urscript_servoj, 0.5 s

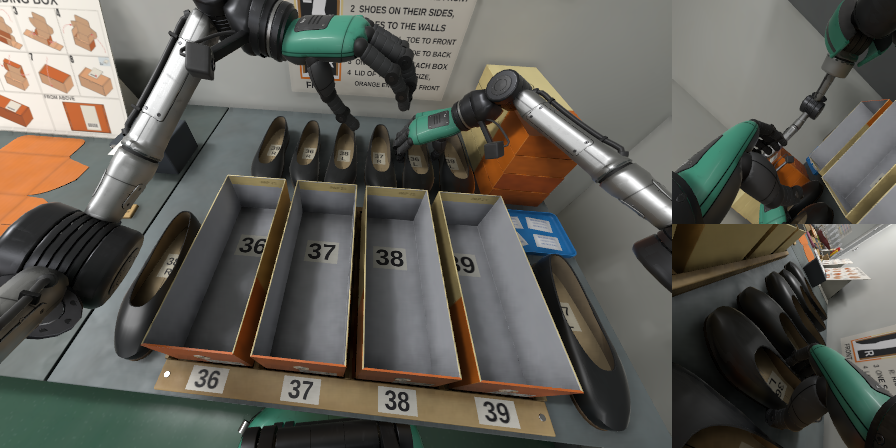R joints 72 46 -54 73 93 -64 -74, 655 -243 18, 33 -5 -94, 17 99 0, 53, tips 15 8 125, 21 77 125, 4 75 126, -12 73 122, -28 90 109. L joints 72 12 -36 80 110 -83 -60, 493 -88 231, -12 -60 -79, 36 71 -60, 63, tips 15 -7 124, 21 -86 126, 4 -86 125, -13 -86 122, -27 -88 109. Torso joints 174. Base. Head -5 41. Camera 175 -7 407, 60 -6 -80, -8 -100 2
servoj([1.2481, 0.8099, -0.9350, 1.2717, 1.6262, -1.1098, -1.2839]) # right
rq_move(115) # right
set_thumb([0.015, 0.008, 0.125]) # right
set_index([0.021, 0.077, 0.125]) # right
set_middle([0.004, 0.075, 0.126]) # right
set_ring([-0.012, 0.073, 0.122]) # right
set_little([-0.028, 0.090, 0.109]) # right
servoj([1.2643, 0.2014, -0.6208, 1.4000, 1.9272, -1.4434, -1.0471]) # left
rq_move(87) # left
set_thumb([0.015, -0.007, 0.124]) # left
set_index([0.021, -0.086, 0.126]) # left
set_middle([0.004, -0.086, 0.125]) # left
set_ring([-0.013, -0.086, 0.122]) # left
set_little([-0.027, -0.088, 0.109]) # left
set_torso([0.174])
set_base([0.000, 0.000, 0.0000])
set_head([-0.0796, 0.7107])

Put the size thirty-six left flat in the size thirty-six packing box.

servoj([1.2479, 0.8103, -0.9346, 1.2703, 1.6269, -1.1098, -1.2855]) # right
rq_move(167) # right
set_thumb([0.018, 0.049, 0.116]) # right
set_index([0.020, 0.054, 0.120]) # right
set_middle([0.004, 0.063, 0.122]) # right
set_ring([-0.012, 0.067, 0.120]) # right
set_little([-0.027, 0.087, 0.110]) # right
servoj([1.2411, 0.1251, -0.6221, 1.3189, 1.9393, -1.4257, -1.1376]) # left
set_thumb([0.015, -0.008, 0.124]) # left
set_ring([-0.012, -0.086, 0.122]) # left
set_base([0.000, 0.000, -0.0002])
